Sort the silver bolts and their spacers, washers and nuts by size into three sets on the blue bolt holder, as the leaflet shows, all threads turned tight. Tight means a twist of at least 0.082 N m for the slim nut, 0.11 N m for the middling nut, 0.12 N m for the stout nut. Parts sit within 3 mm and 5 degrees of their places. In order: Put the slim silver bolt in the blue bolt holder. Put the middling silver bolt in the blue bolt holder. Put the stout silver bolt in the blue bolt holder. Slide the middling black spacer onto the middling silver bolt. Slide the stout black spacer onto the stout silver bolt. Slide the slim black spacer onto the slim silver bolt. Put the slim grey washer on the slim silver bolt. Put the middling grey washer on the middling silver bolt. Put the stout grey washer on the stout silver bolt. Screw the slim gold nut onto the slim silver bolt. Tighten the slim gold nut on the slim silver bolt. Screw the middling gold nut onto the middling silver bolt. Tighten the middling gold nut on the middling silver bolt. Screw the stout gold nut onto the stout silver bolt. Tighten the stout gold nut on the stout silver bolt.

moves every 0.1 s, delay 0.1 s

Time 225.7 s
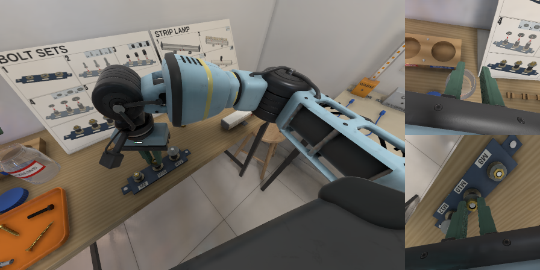C548 R466586300500600500400500509016e542540316 L385553300462566565587500550025e364541203 E480548

R499500499499557500500
R500500500500558500500
R500500500500558501500e503497501
R500500500500558501500
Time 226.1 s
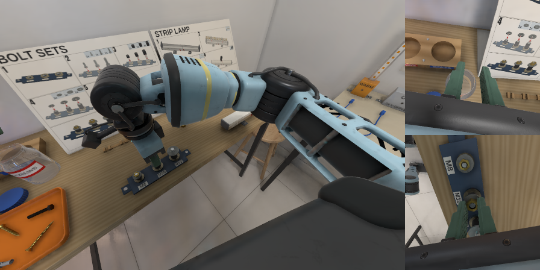C548 R466586300501600500443501582016e541541316 L385553300462566565587500550025e364541203 E480548

R500500500500558500500
R499500500500558500500
R499500500500558500500
R499500500500557501500
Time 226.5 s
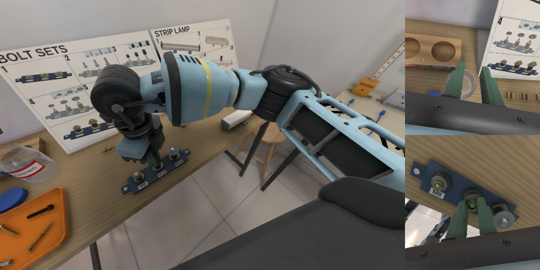C548 R466585300501600500526500597016e541540316 L385553300462566565587500550025e364541203 E480548

R500500500500557501500
R500500500500558501500
R499500500499558500500
R499500500499558500500e501497500
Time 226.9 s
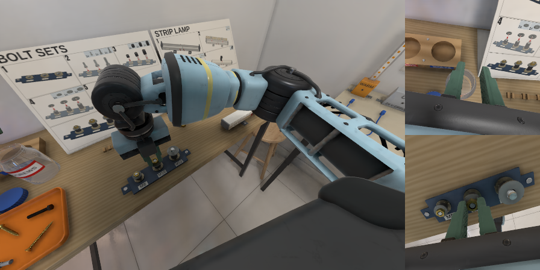C548 R466585300501600500590500543016e542540316 L385553300462566565587500550025e364541203 E480548

R499500499500558500500
R499500499500558500500
R500500500500558501500
R500500500500558501500
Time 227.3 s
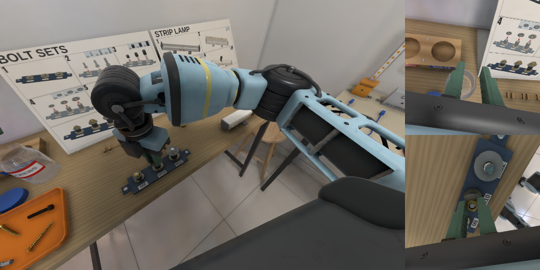C548 R466586300501600499591499458017e541539316 L385553300462566565587500550025e364541203 E480548

R500500500500554500500
R500500500500534500500
R500500500500512500500
hold
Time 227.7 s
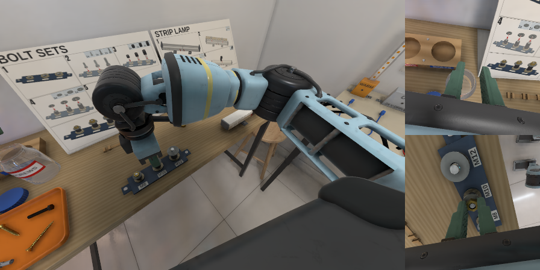C548 R466586300500600500549500413016e542539316 L385553300462566565587500550025e364541203 E480548

hold
R500500500500500500510
R500500500500500500508
hold
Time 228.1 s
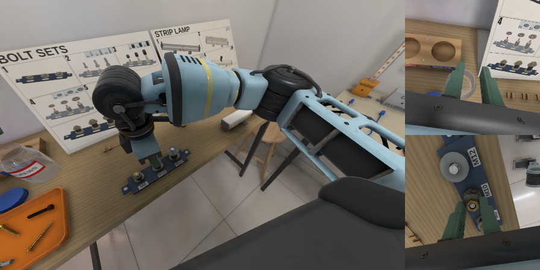C548 R466586300500600500549500413027e542540316 L385553300462566565587500550025e364541203 E480548

hold
R500500500500487500500
R500500500500464500500
R500500500500448500500
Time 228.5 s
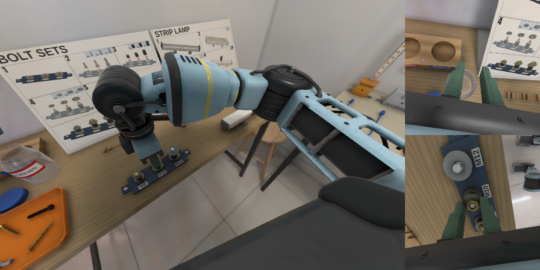C548 R466586300500600500562499421024e542540316 L385553300462566565587500550025e364541203 E480548

R500500500500443500500
R500500500500442500500
R500500500500443500500
R500500500501442500500
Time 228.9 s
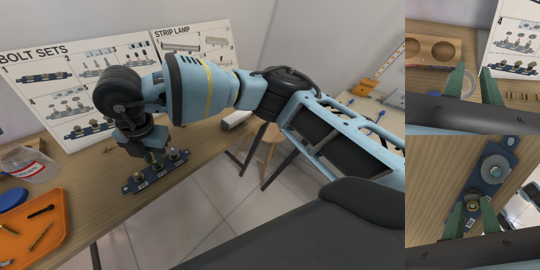C548 R466586300500600499600500495024e542540316 L385553300462566565587500550025e364541203 E480548

R500500500501442500500
R500500499500442500500
R500500500500442500500
R500500500500442500500
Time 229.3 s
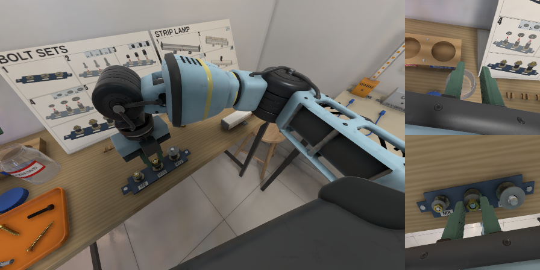C548 R466586300500600499568500573024e542540316 L385553300462566565587500550025e364541203 E480548

R500500500500443500500
R499500500500443500500
R500500500500442500500
R500500500500442500500
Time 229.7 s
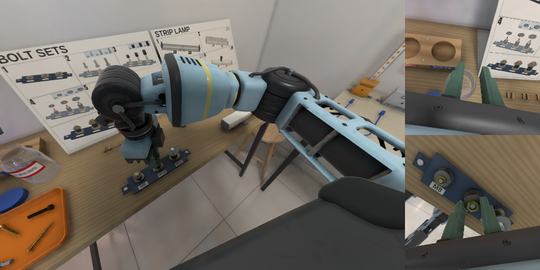C548 R466586300501600499488501599024e541541316 L385553300462566565587500550025e364541203 E480548

R500500500500442500500
R500500500500442500500
R500500500500442500500
R500500500500442500500
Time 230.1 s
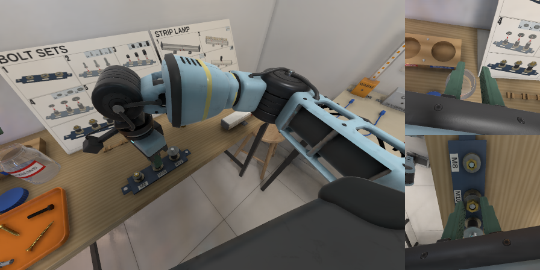C548 R466586300501600499416501555024e541541316 L385553300462566565587500550025e364541203 E480548

R500500500500442500500
R500500500500442500500e500496500
R500500500500442500500
R500500500500442500500
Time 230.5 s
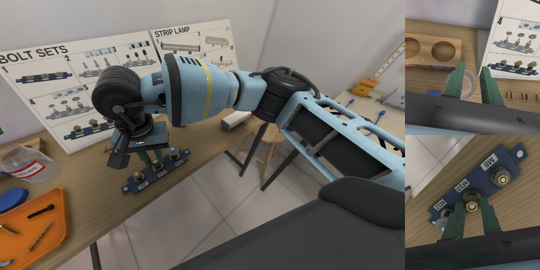C548 R466586300501600499404500471024e541541316 L385553300462566565587500550025e364541203 E480548

R500500500500443500500
R500500500500456500500
R500500500500478500500
hold
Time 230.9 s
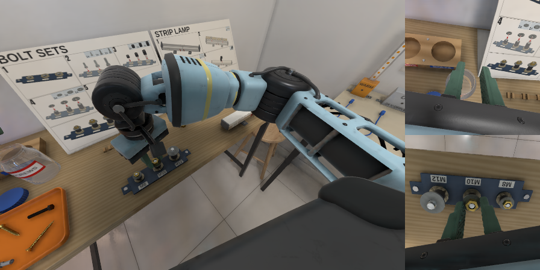C548 R466586300501600499447500415024e541540316 L385553300462566565587500550025e364541203 E480548

hold
R500500500500501500476
hold
hold
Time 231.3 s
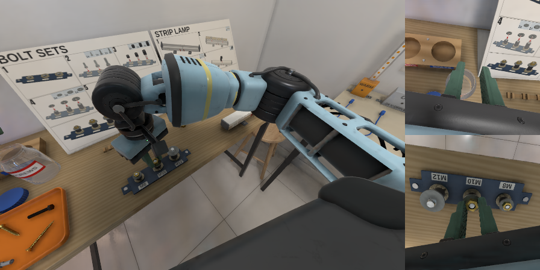C548 R466586300501600499449500414017e541541316 L385553300462566565587500550025e364541203 E480548

hold
R500500500500504500500
R500500500500524500500
R500500500500546500500
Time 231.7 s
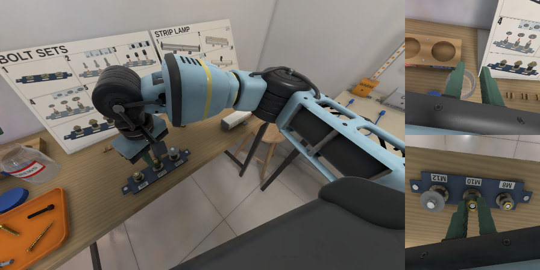C548 R466586300501600499443500418016e541541316 L385553300462566565587500550025e364541203 E480548

R500500500500556500500
R500500500500558500500
R500500500500558500500
R500500500500558500500
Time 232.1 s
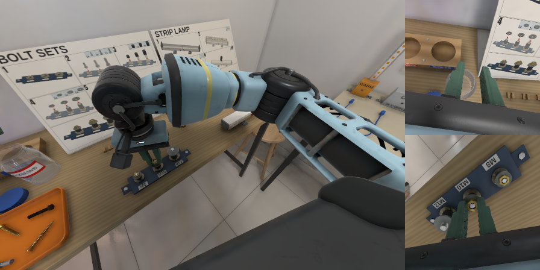C548 R466586300501600500401501487016e541541316 L385553300462566565587500550025e364541203 E480548

R500500500500558500500
R500500500500558500500e500496500
R500500500500559501500
R500500500500559501500
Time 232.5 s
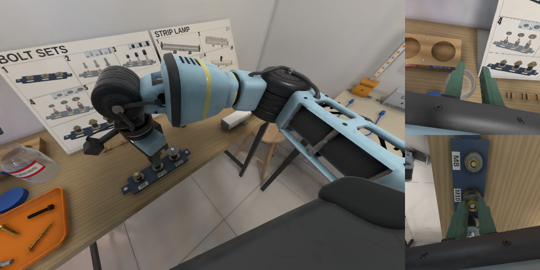C548 R466586300501600500427501568016e541540316 L385553300462566565587500550025e364541203 E480548

R500500500499558501500
R499500500499558500500
R499500499500558500500
R499500499500558500500
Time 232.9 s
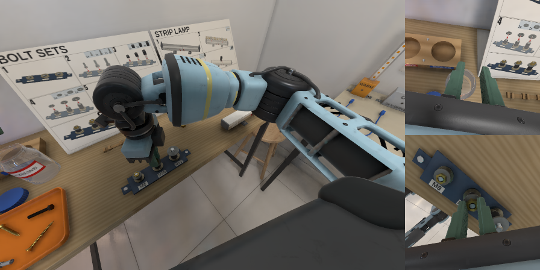C548 R466586300501600499506501600016e542540316 L385553300462566565587500550025e364541203 E480548

R499500500500558501500
R499500500500558501500
R499500500500559500500
R499500500500558500500e500497500
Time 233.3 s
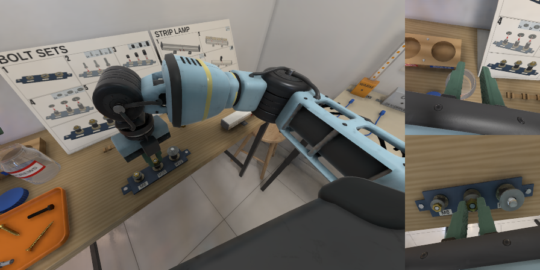C548 R466586300501600499581500559016e541541316 L385553300462566565587500550025e364541204 E480548

R499500500500558501500
R499500500500559501500
R499500500500558501500
R499500500500558500500
